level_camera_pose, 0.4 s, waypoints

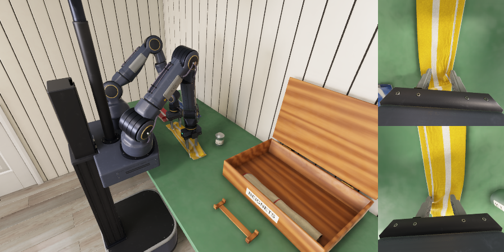R 12 757 955, 4 100 2, 89 -4 45, 46. L -92 757 1159, 3 100 2, -89 4 -46, 46. Base. Camera 794, 0 55 84, 100 1 0
R503689489504600502589496545046 L477689540503600502411504454046 B500500500

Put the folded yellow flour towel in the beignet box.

R501694492503600501589497545046 L478694539503600501411503455046
